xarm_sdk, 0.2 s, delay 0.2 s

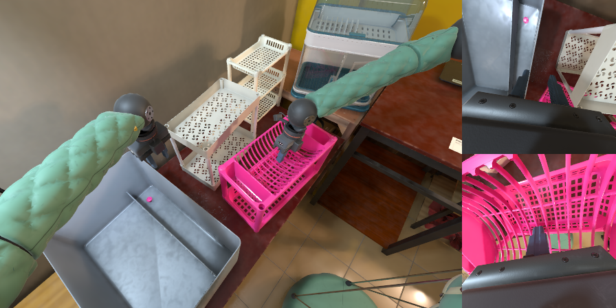R 656 6 230, -4 25 -97, 20 -94 -26, 0. L 808 397 338, 1 0 -100, 36 -93 0, 39. Base. Camera 350 377 904, 51 -27 -82, -51 -86 -3
right.set_servo_cartesian([655.6, 6.4, 230.0, -165.1, -0.5, 12.0])
right.set_gripper_position(0)
left.set_servo_cartesian([807.8, 397.3, 338.2, -179.9, -0.5, 21.1])
left.set_gripper_position(299)
base.move(0.0, 0.0, 0.0)

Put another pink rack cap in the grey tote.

right.set_servo_cartesian([653.0, 6.0, 216.0, -165.7, 0.1, 12.1])
left.set_servo_cartesian([755.9, 310.7, 349.3, -179.9, -0.2, 21.1])
base.move(0.2, 0.1, 0.0)
